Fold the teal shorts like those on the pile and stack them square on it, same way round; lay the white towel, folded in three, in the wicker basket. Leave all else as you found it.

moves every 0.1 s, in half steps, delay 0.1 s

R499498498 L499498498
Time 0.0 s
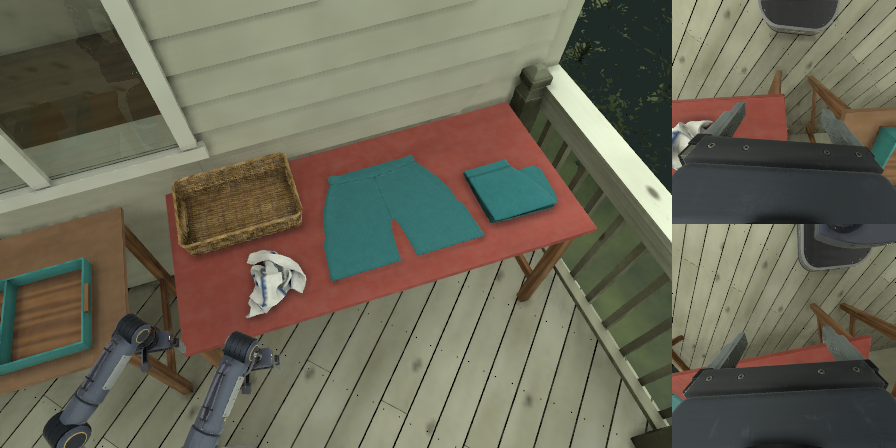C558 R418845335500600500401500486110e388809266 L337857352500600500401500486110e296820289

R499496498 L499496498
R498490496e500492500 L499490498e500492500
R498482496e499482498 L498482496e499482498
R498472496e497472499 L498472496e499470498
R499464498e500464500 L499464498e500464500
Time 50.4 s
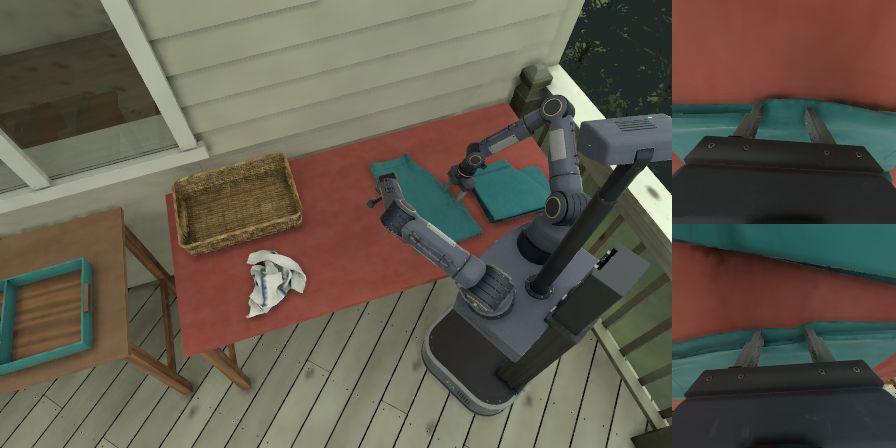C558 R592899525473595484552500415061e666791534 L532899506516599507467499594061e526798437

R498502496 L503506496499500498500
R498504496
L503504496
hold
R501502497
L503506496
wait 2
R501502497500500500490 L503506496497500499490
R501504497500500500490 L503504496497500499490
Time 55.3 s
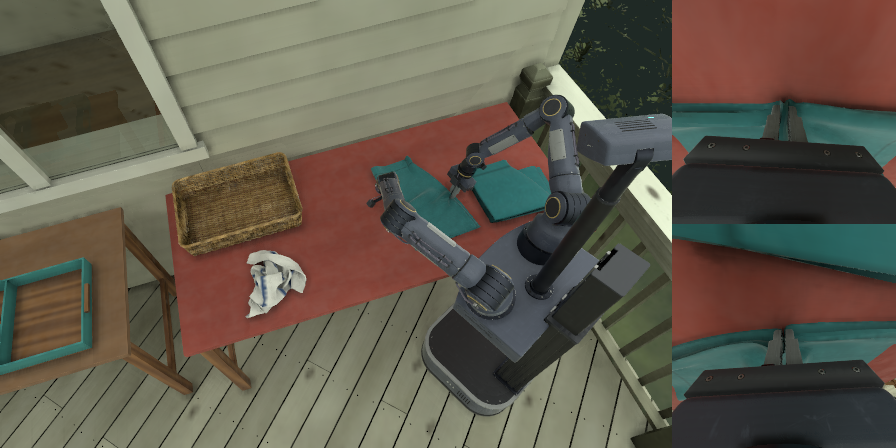C558 R591899525473595484552501415005e665791534 L532898506516598507467499594011e526798437

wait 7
R504498498499502498500 L502500495
R504490498499504498500 L500492496499502498500
R502476499500506500500 L500480496498502496500
R501462497500506500500 L497470495500502496495
R501452497500508500500 L498458496500502496500
R504448498499508498500 L498452496500502496500
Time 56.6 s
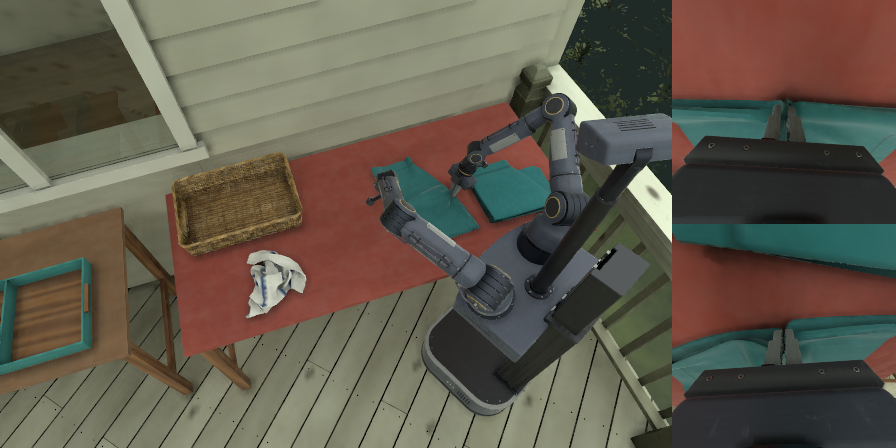C558 R591895525473595485549500413005e667788532 L532895506518598506468500595008e526796435

R502446499 L499446498
R502446499 L499446498
R502446499 L499446498
R502446499 L501448497
R500446500 L499446498
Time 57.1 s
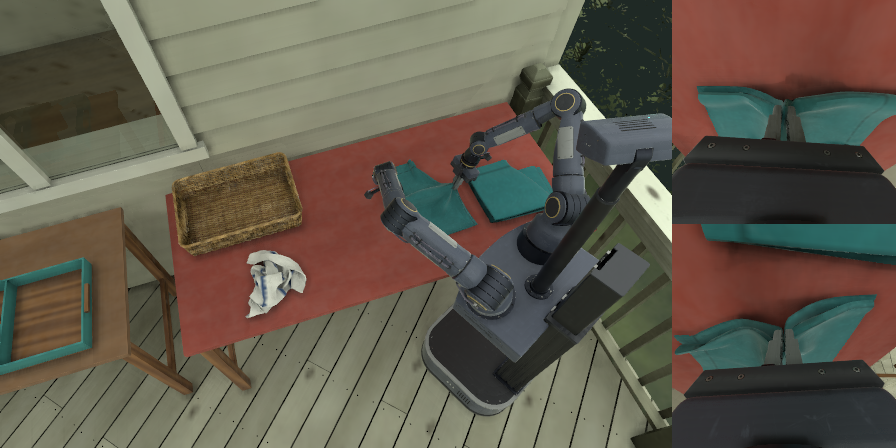C558 R592880525473595486546500411005e671777527 L531881506520598506469501595007e527788432

R500446500 L501446497500498500500
R500448500 L499446498
R500446500500498500500 L499446498
R500452500 L499450498
R498458501e512488492 L500456500
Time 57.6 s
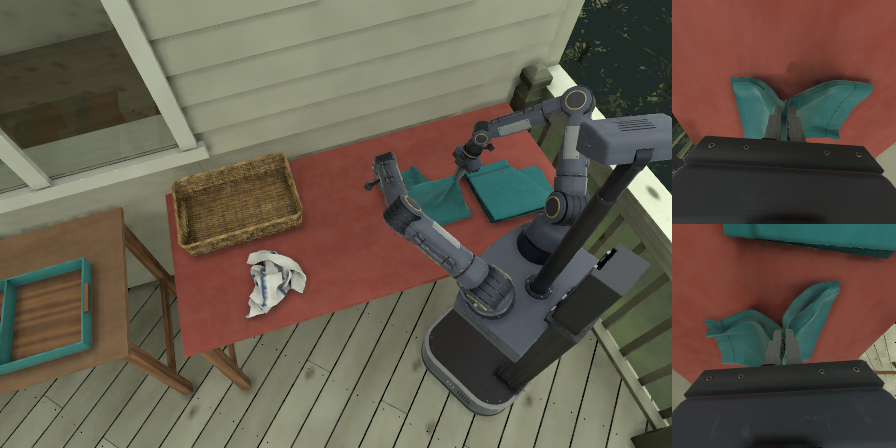C558 R592867525473595485547500412005e675771522 L531868506520598506468501595007e529782429

R500468500e509494495 L502466499
R500476500 L502476499
R502488499 L501486497
R501494497
R501498497
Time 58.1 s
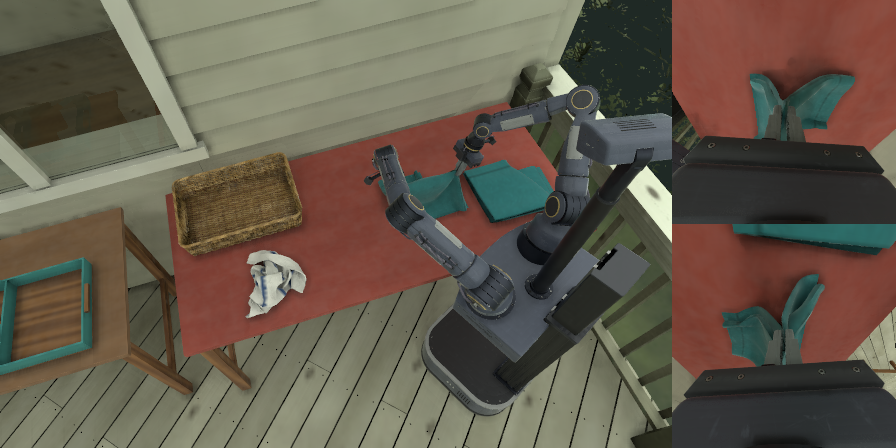C558 R592861526473595485547499412005e676770521 L531861506520598506468501595007e530779429

hold
hold
hold
R500488500 L500490496503498501500
R499476503503498501500 L498476496503496501500
R498460505504494503500 L498460496503494501500
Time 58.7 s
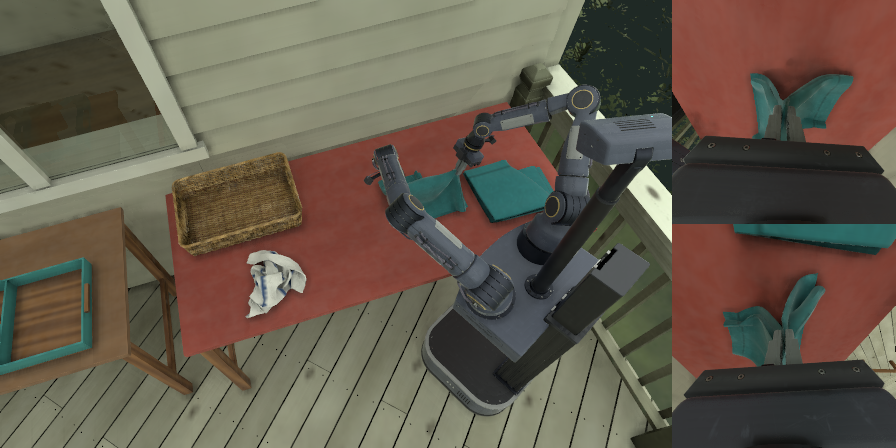C558 R591859526473595486547500412005e676769521 L531859506520598507467500594007e530778428

R496450509505494502500 L497448499504494503500
R491440514505492502500 L496440500505492502500
R488438515505492502500 L496436500505492502500
R484438522506490503500 L494438501505490502500
R483440524506490503500 L494442501506490503500
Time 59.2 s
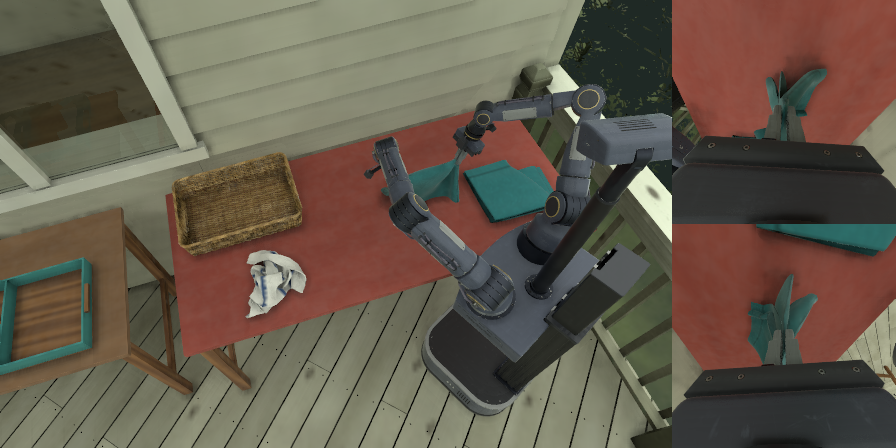C558 R589845530472595488553505416005e677765517 L530845507517598512460496592007e532771424

R483448524506490503500 L492448502506490503500
R482452525506490503500 L490450503508488503500
R477454530507488505500 L489452506509486504500
R475454533507486505500 L487456509507486505500
R472458537507486505500e478518518 L486458512507488505500
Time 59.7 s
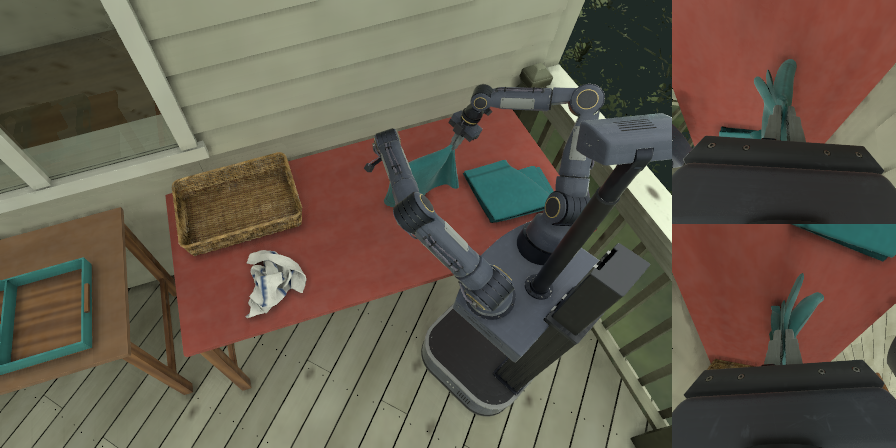C558 R583833538470595490562511422005e674765518 L527833508512597520451489586007e535766420

R468460539509486504500e473522521 L483460515507486505500
R468464542509486504500e465522520 L481462516509486504500
R464464543509486504500 L479464520509486504500
R461468547507488505500 L477468521507486505500
R459470551507488505500 L479470524507486505500
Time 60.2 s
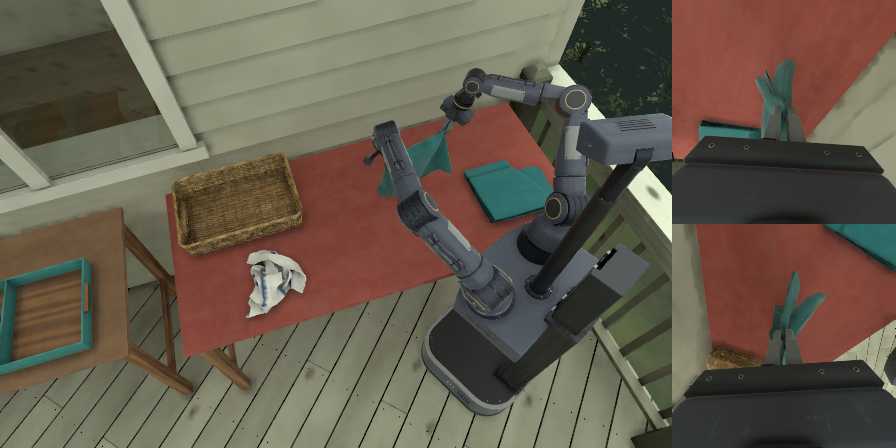C558 R576824548468594492569518430005e668769522 L523825513507596526443482580007e537765421

R462476549507488505500 L481476524507488505500
R465480541507488505500 L481480519507488505500
R472486533506492503500 L485486515
R480490522505496502500 L489490510504494503500
R489494510503498501500 L494494505
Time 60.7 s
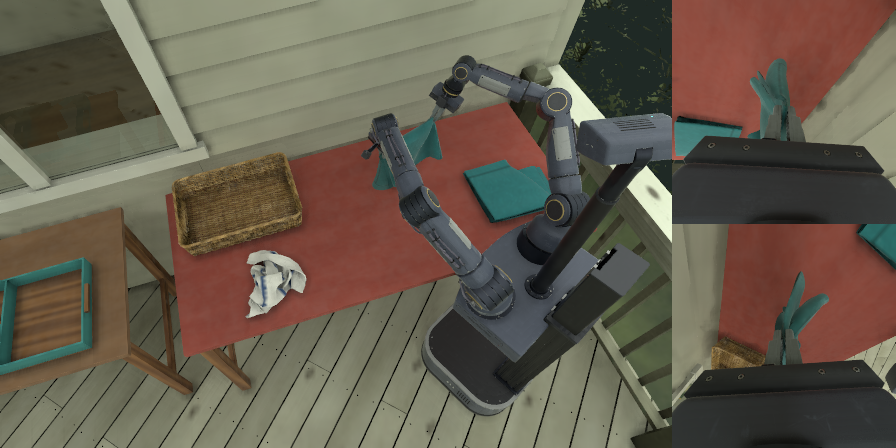C558 R566820560465594494575524438005e655775525 L518820519500595531436476573007e539766425

hold
hold
hold
hold
hold
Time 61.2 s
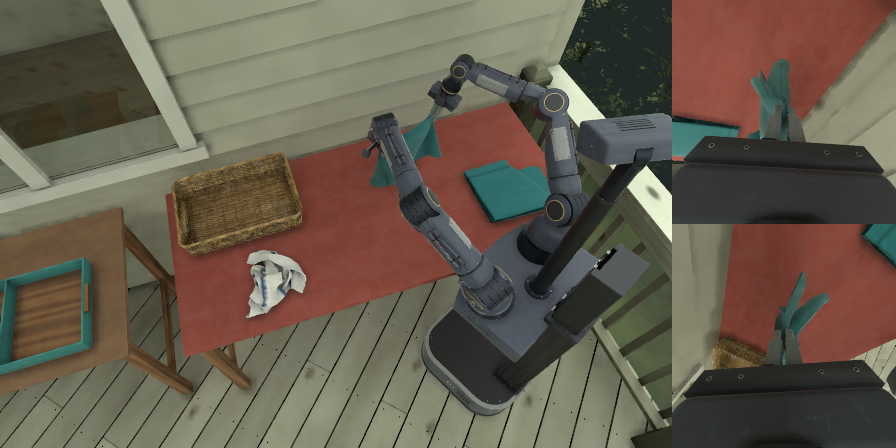C558 R566819561465594494575524438005e654776525 L517820520500595532436476573007e539766425

R504498498
hold
hold
hold
hold
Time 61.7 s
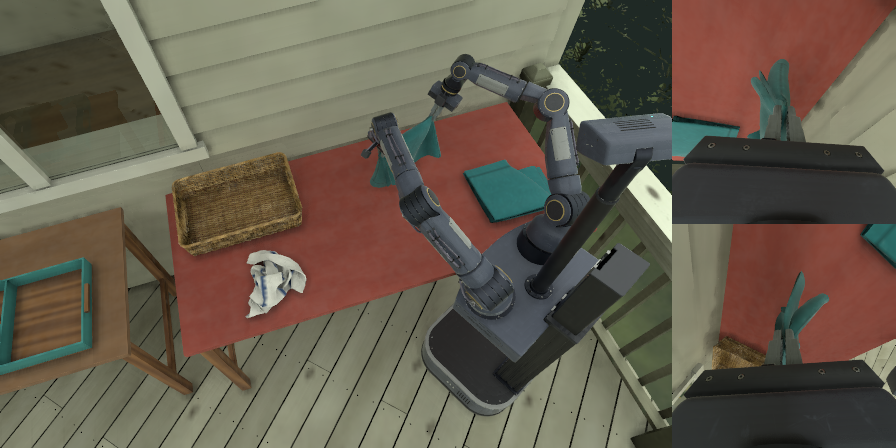C558 R566820561465594494575524438005e654776525 L518820520500595532436476573007e539766425

hold
hold
hold
hold
B497497494
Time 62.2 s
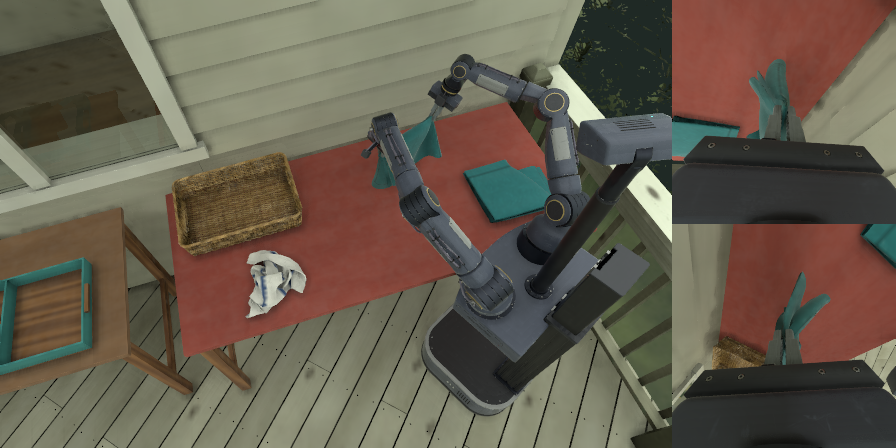C558 R566820561465594494575524438005e654776525 L518820520500595532436476573007e539766425

B490491482
B480483465
R511494499 B470475450
B463470438
B459466430
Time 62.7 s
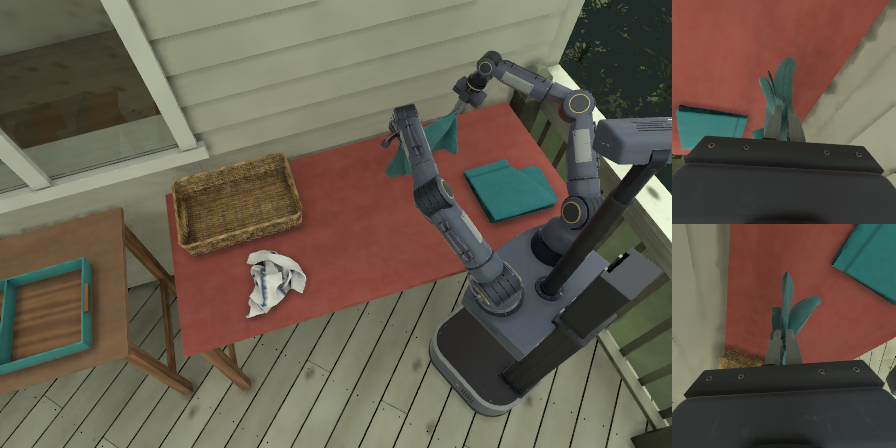C558 R602819567465594499566524429005e685775519 L548820532504595532446476581007e556765435

B458466427
B458466428
B461469434
B468473445
B476480458
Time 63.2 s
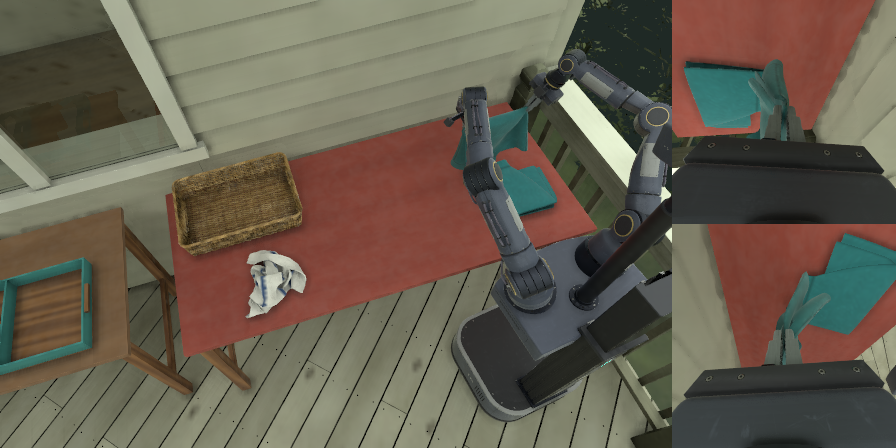C558 R666819565465593507547524415005e734775501 L605820545511595530466475591007e590766449

B487488475
hold
hold
hold
hold
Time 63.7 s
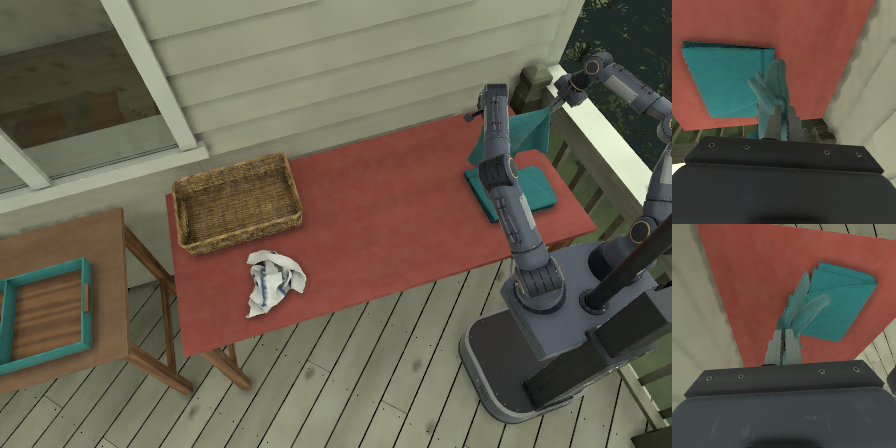C558 R675820564466594509544524413005e742776496 L614820546513595529470476592007e596766451

hold
hold
R499498498
hold
hold
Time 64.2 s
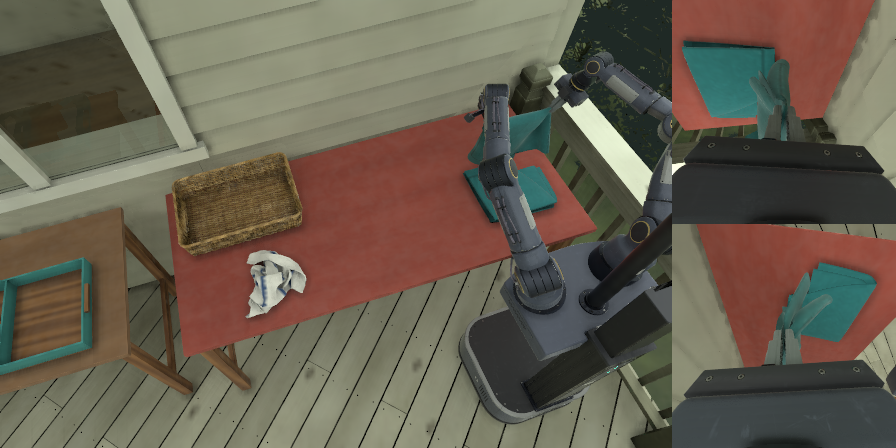C558 R676819564466594509544524413005e742776496 L615820546513595529470476592007e596766451

hold
hold
hold
hold
hold
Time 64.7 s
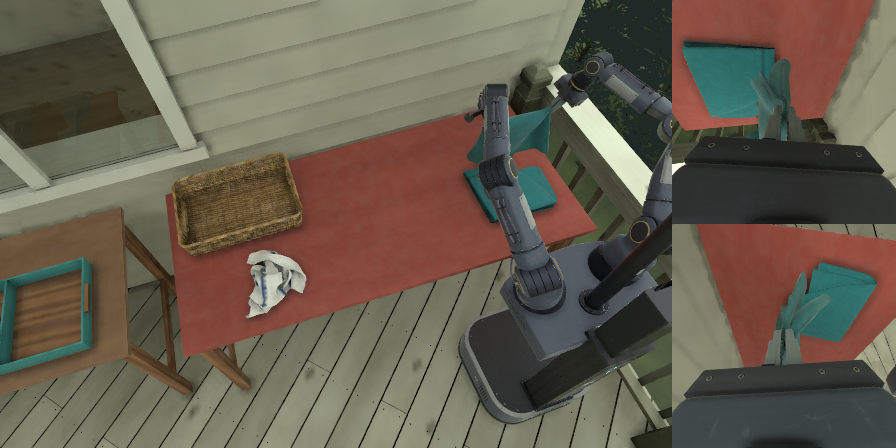C558 R676819564466594509544524413005e742776496 L615820546513595529470476592007e596766451

hold
hold
hold
hold
hold
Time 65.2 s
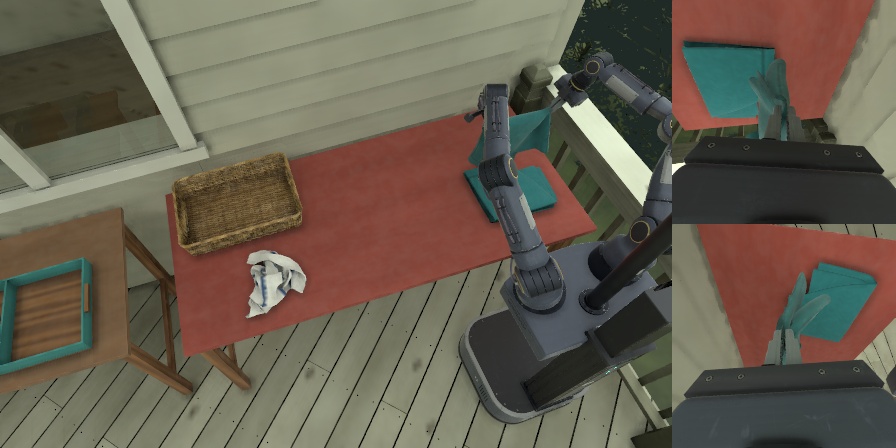C558 R676819564466594509544524413005e742776496 L615820546513595529470476592007e596766451

hold
hold
hold
hold
hold
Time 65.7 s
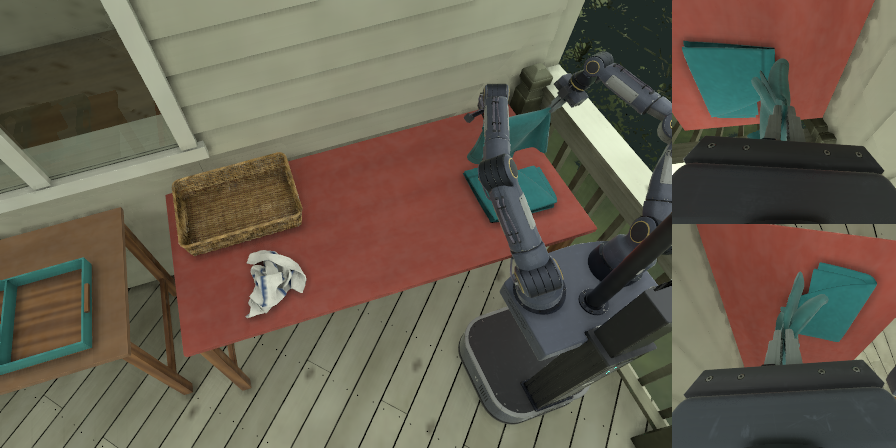C558 R676819564466594509544524413005e742776496 L615820546513595529470475592007e596766451

hold
hold
hold
hold
hold
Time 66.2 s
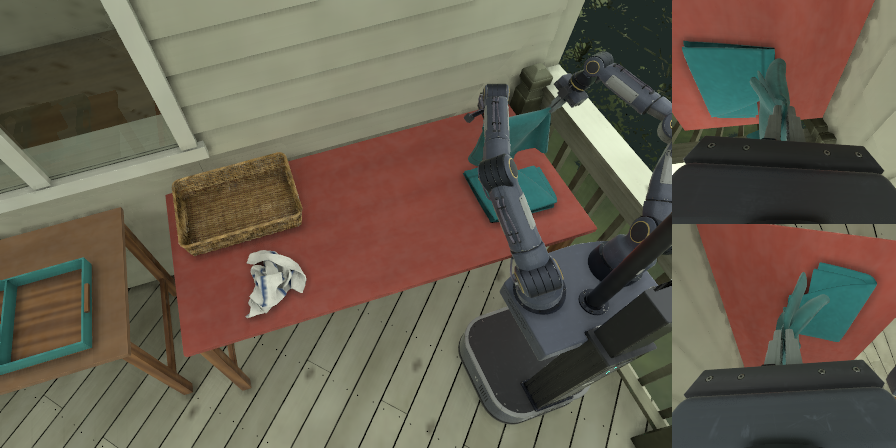C558 R676819564466594509544524413005e742776496 L615820546513595529470476592007e596766451

hold
hold
hold
hold
hold
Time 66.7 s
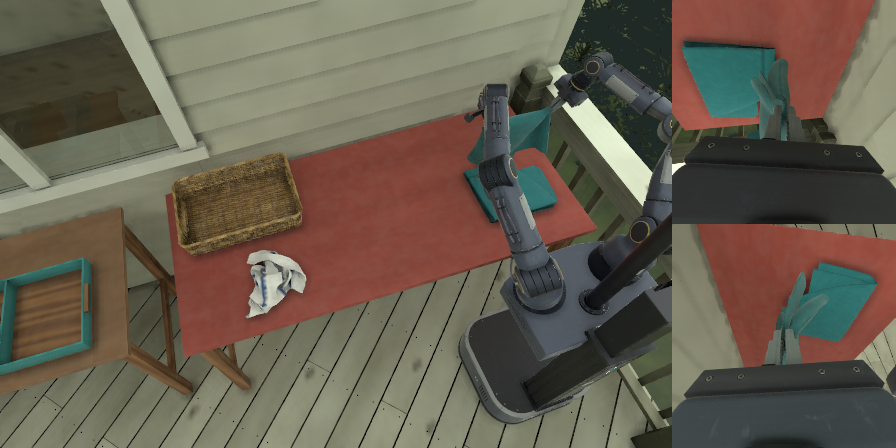C558 R676819564466594509544524413005e742776496 L615820546513595529470476592007e596766451

hold
hold
hold
hold
hold
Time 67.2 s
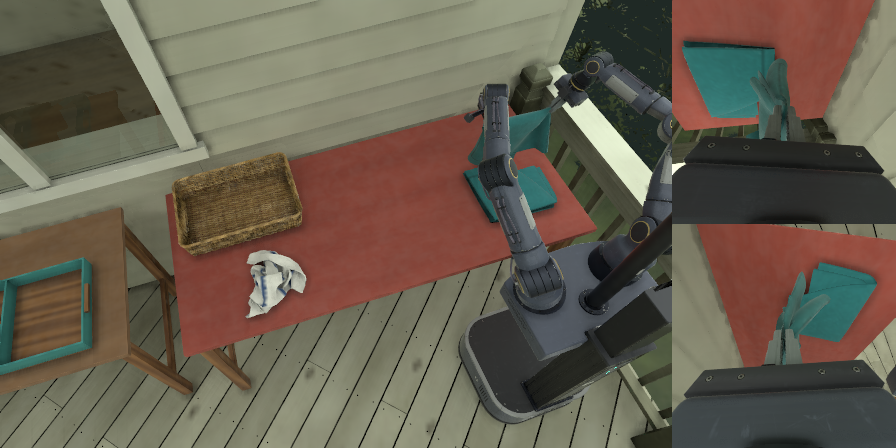C558 R676819564466594509544524413005e742776496 L615820546513595529470476592007e596766451

hold
hold
hold
hold
hold
hold
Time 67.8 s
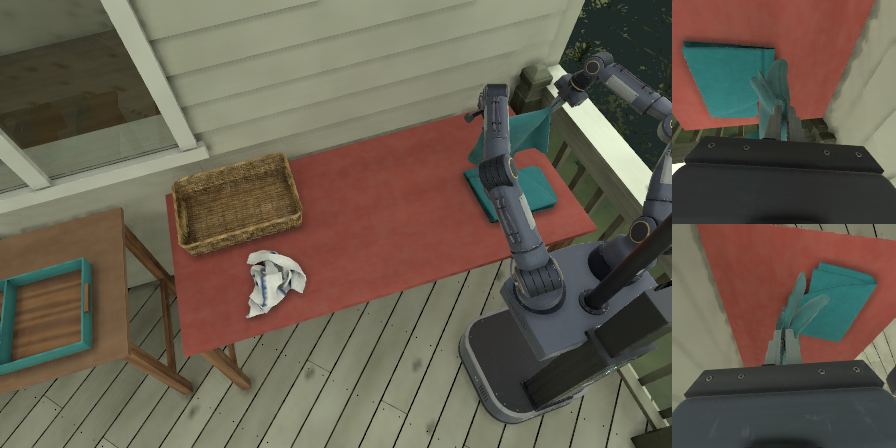C558 R676819564466594509544524413005e742776496 L615820546513595529470476592007e596766451

hold
hold
R502504504 L502502504
R504510512503502501500 L504508512503500501500
R507518521504502500500 L507518521
R508522525506502499500 L508522525505500502500
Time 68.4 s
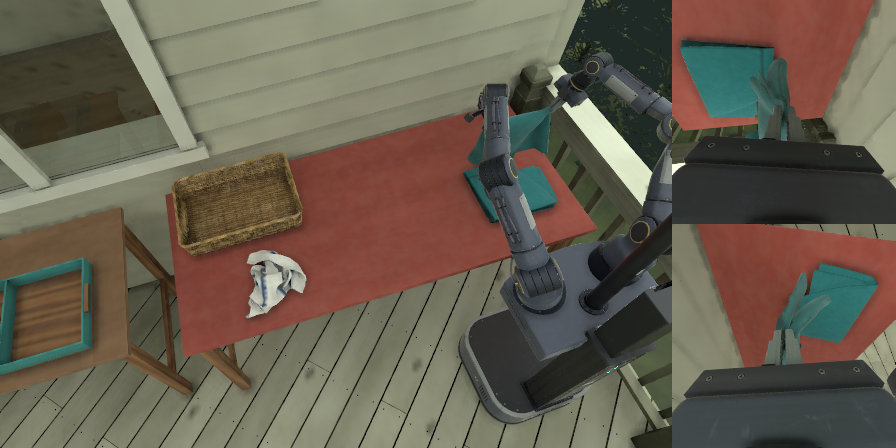C558 R677821566466594510543525413005e742777497 L615821548512595530470475592007e597767453

R509528527507502501500 L510528528505500502500
R511532526507504501500 L511532526508502503500
R512536523507504501500 L511534521508502503500
R511536517507504501500 L510536515508500503500
R508536507510504502500 L508536507508500503500
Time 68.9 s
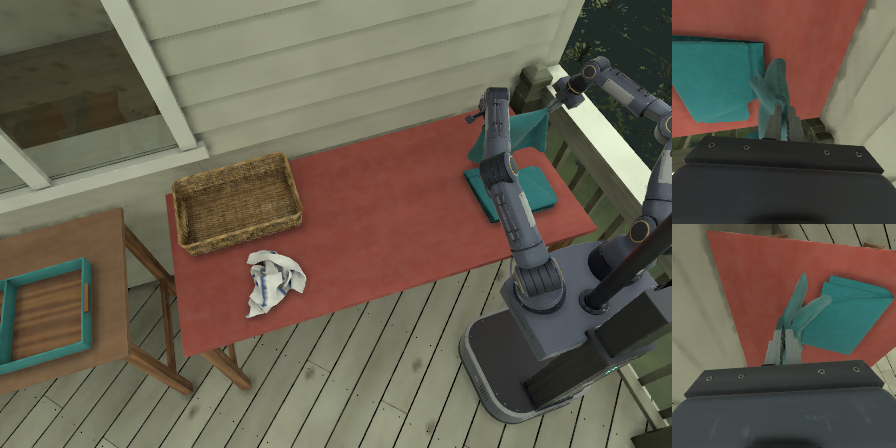C558 R679830573466593516541529414005e744780499 L618830555511593535471470591007e599771457

R509538500510502502500 L509538500508500503500
R512538492511502503500 L510538493510500502500
R513540486511500503500 L511540486510500502500
R511542478511500503500 L511540478511500503500
R511540474511500503500 L511540474511500503500
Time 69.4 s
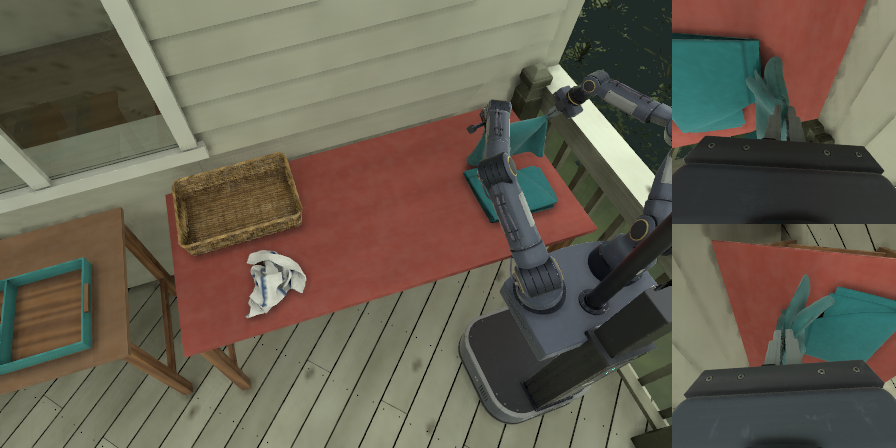C558 R682840572465590524540538416005e752780496 L621840554509591541472462588007e597769455

R512538471511500503500e536502486 L511540469511502503500
R509536470509500504500 L511536469511502503500
R507534469508500503500 L508534469511500503500
R508532467510500502500 L506532468510500502500
R507528465511500503500 L505528466510500502500
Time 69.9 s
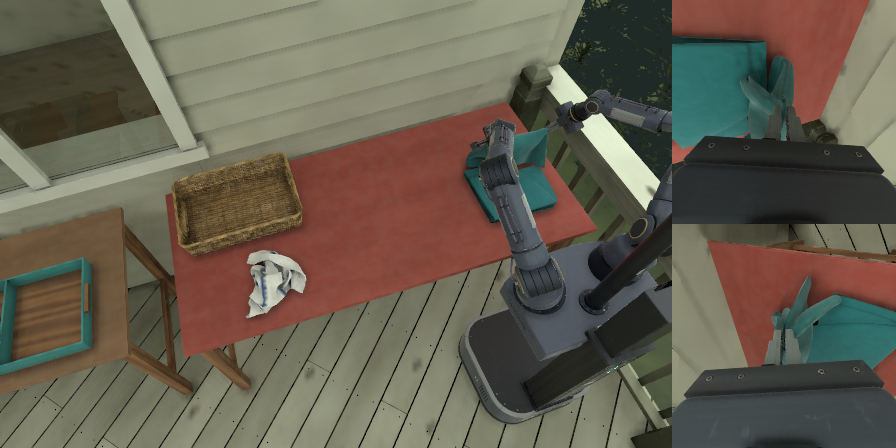C558 R684850566462587531538545419005e759780492 L623850548507587549473454585007e597766451

R505528461511500503500 L503528462511500503500
R504526460508500503500 L504528460511500503500
R502526456508500503500 L502526456511500503500
R501522459508500503500 L500522457508500503500
R500518462508500503500 L500518462508500503500
